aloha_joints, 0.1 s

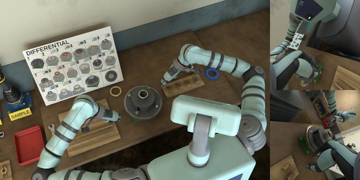R joints 73 61 -49 103 128 -80 -33, 511 -117 108, 20 6 -98, -25 97 1, 15, tips 13 20 105, 13 58 105, 5 37 63. L joints 50 74 -20 125 143 -94 -28, 398 192 141, 16 -6 -99, 35 94 0, 0, tips 13 -31 105, 13 -48 105, 6 -36 62. Torso joints 166. Base. Camera -86 269 1180, 49 -18 -85, -37 -93 -1
[0.879, 1.291, -0.357, 2.173, 2.488, -1.641, -0.480, 0.00, 0.013, -0.031, 0.105, 0.013, -0.048, 0.105, 0.006, -0.036, 0.062, 1.279, 1.062, -0.850, 1.804, 2.233, -1.389, -0.578, 0.18, 0.013, 0.020, 0.105, 0.013, 0.058, 0.105, 0.005, 0.037, 0.063, 0.166, 0.000, 0.000, 0.000]

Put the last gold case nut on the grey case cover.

[0.880, 1.291, -0.358, 2.173, 2.488, -1.641, -0.480, 0.00, 0.013, -0.030, 0.105, 0.013, -0.048, 0.105, 0.005, -0.036, 0.062, 1.217, 1.073, -0.842, 1.718, 2.166, -1.338, -0.613, 0.19, 0.013, 0.020, 0.105, 0.013, 0.059, 0.106, 0.005, 0.037, 0.062, 0.166, 0.000, 0.000, 0.000]
